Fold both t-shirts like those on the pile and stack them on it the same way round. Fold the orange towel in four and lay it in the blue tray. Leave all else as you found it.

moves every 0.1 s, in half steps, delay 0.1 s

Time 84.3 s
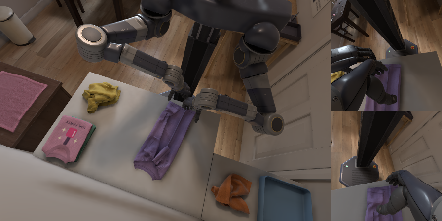C566 R527683354479597484582526551074t515502624i521591625m504592625r487592622l473594608e447600353 L550684332503594466514466407077t515499624i521407625m504408625r488407622l472406607e618648304

R495512515492470510500t500496500i500504500m500504500r500504500l499503499 L517512560496528498500t500504500i500496500m500495500r500496500l500497499
R495514510492472510500t500499500i500501500m500501500r500501500l498499501e526494479 L520514560494530500500t500501500i500499500m500499500r501496499l500498499
R494518505492472510500t500496500i500504500m500504500r500504500l497498501e526496479 L519516556493532498500t500504500i500497500m500497500r502491499l500495498
R498522504492474510500t500499500i500501500m500501500r500501500l496496502e525502477 L513516550494532500500t500501500i500499500m500499500r501492498l500497499
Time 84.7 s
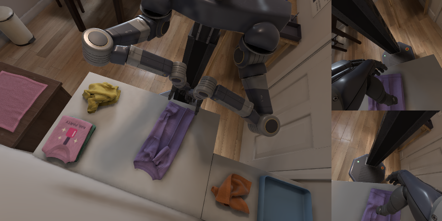C566 R527685358478594473564535569081t515499624i521594626m504595625r488595622l474599605e454599347 L553687342497592462496462408084t515502624i521404626m504404625r487405622l473405607e613649303

R496528501494478508500t500496500i500504500m500504500r500504500l498501500e528508480 L512522543493532501500t500503500i500497500m500497500r501494499l499497498
R496534498497480508500l499502499 L512530537491528502500r500499500l498497499
R499554499500490506500l500502499 L510544529494522503500r500501501
R503576500 L505560517494514503500l498498499
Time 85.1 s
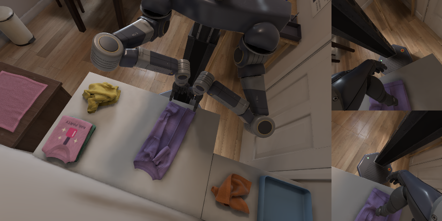C566 R526691359480590462544544578089t515494624i521599625m504599625r488599622l471599605e461602342 L555693349492592461481460411090t515506624i521400625m504401625r488398621l473400604e611651303

R503566503e516544485 L498550507
R501532501503504500500l501501500e507520493 L497524503l500501501
Ll500502501
Rl502498501
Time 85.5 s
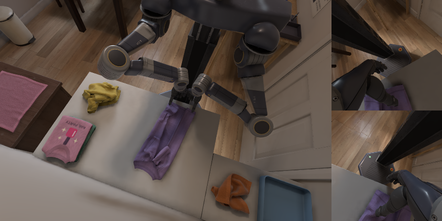C566 R526702359479590463545543578090t515494624i521599625m504599625r488600622l471601604e463607340 L555702350489591459477458412090t515506624i521400625m504401625r488400622l472400604e612652304

Ll500501500
R501510501 L499510499
R500528500 L499528496l500499500
R500540500 L499540493
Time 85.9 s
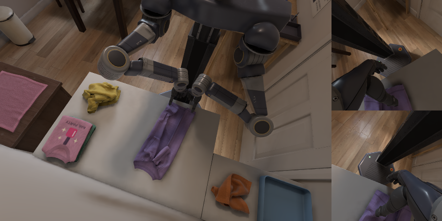C566 R526703359479591463546542578090t515494624i521599625m504599625r488600622l473599605e463610340 L555703350489591459477458412090t515506624i521400625m504401625r488400622l472401605e612653305

R499542501l500501500 L498544491
R500536503 L497536494
R501524504e512512492 L499524499
R504512510 L503512506
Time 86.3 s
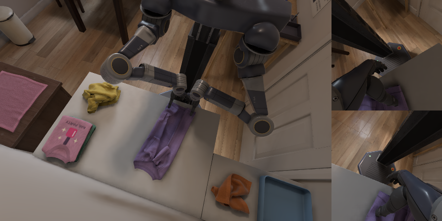C566 R526712359479591464546542578090t515494624i521599625m504599625r488600622l473598606e465615339 L555712348489590459477457413090t515506624i521400625m504401625r488400622l472400605e614654306

R509504519l499502499 L508504517
R511500527 L511500527t500499500
R511498530t501503501l499503498 L511500530t500498500
R511498527 L513500529
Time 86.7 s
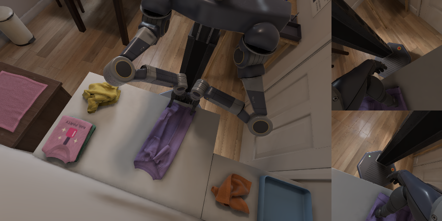C566 R528713363479591463546542578092t514492624i521599625m504599625r488600622l473598606e467617338 L557713352489590458477457413092t515507624i521400625m504401625r488400622l472400605e613655306

R511500527 L513500529t501497501
R511500527t501503500 L511500527
R511500527t501504500 L511500527
R511500527l499502499 L513500529t500496501
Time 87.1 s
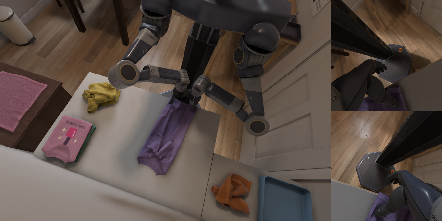C566 R530713368479590463546543578091t515493624i521599625m504599625r488600622l473598606e471619336 L559713358489590459477457413092t515507624i521400625m504401625r488400622l472400605e612657307

R513500526 L511500530
R509494519t500503501e514502495 L509494522
R502484509e506486497 L504484510
R496484493 L495484491
